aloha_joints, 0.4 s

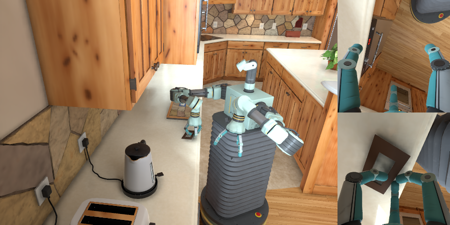R joints 87 21 -80 119 -131 123 101, 386 -45 12, 0 0 -100, -70 72 0, 14, tips 0 -23 133, 12 7 131, -6 7 133. L joints 102 66 -67 130 -131 144 -145, 363 321 147, 17 5 -98, -89 -42 -18, 142, tips 0 82 147, 71 -41 147, -71 -41 147. Torso joints 306. Base. Camera 1100 1232 891, -34 -83 -44, -92 38 1
[1.789, 1.146, -1.174, 2.273, -2.282, 2.510, -2.524, 1.00, 0.000, 0.082, 0.147, 0.071, -0.041, 0.147, -0.071, -0.041, 0.147, 1.521, 0.373, -1.397, 2.085, -2.279, 2.145, 1.768, 0.10, 0.000, -0.023, 0.133, 0.012, 0.007, 0.131, -0.006, 0.007, 0.133, 0.306, 0.000, 0.000, 0.000]

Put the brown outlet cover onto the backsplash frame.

[1.789, 1.145, -1.174, 2.274, -2.282, 2.511, -2.523, 1.00, 0.000, 0.082, 0.147, 0.071, -0.041, 0.147, -0.071, -0.041, 0.147, 1.604, 0.410, -1.349, 2.104, -2.222, 2.181, 1.732, 0.00, 0.000, -0.018, 0.130, 0.010, 0.006, 0.130, -0.003, 0.001, 0.129, 0.306, 0.000, 0.000, 0.000]
